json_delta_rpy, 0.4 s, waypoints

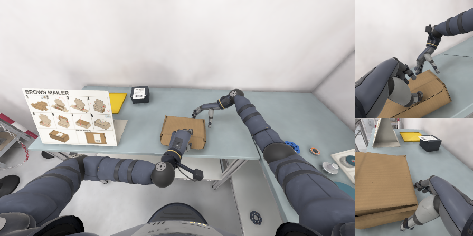R 583 -126 916, -41 29 -87, 58 82 0, 92, tips 15 -6 125, 21 101 126, 4 100 125, -13 101 121, -28 100 104. L 422 -51 985, 51 -37 -78, -80 13 -59, 20, tips 16 -22 124, 15 -69 126, 6 -43 74, -10 -40 66, -21 -39 60. Base. Head 1 49. Camera 128 2 1467, 65 2 -76, 2 -100 0

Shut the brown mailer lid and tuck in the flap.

{"right": {"position": {"x": 0.0, "y": 0.1, "z": 0.0}, "thumb": {"thumb_x": 0.0, "thumb_y": -0.5, "thumb_z": -0.3}, "index": {"index_x": -0.1, "index_y": 0.0, "index_z": 0.1}, "middle": {"middle_x": 0.0, "middle_y": 0.1, "middle_z": 0.0}, "little": {"little_x": 0.0, "little_y": 0.3, "little_z": 0.5}}, "left": {"position": {"x": 4.3, "y": -1.4, "z": -13.3}, "rotation": {"roll": 1.4, "pitch": 0.0, "yaw": 0.0}, "grip": 0.32, "thumb": {"thumb_x": -1.3, "thumb_y": 8.7, "thumb_z": 0.0}, "index": {"index_x": -0.5, "index_y": -7.5, "index_z": 0.1}, "middle": {"middle_x": 0.0, "middle_y": 0.0, "middle_z": -0.5}, "ring": {"ring_x": 0.0, "ring_y": 0.4, "ring_z": -0.2}, "little": {"little_x": -0.1, "little_y": -0.3, "little_z": -0.6}}, "base": {"forward": 0.1, "left": 0.0, "turn_left": 0.0}}
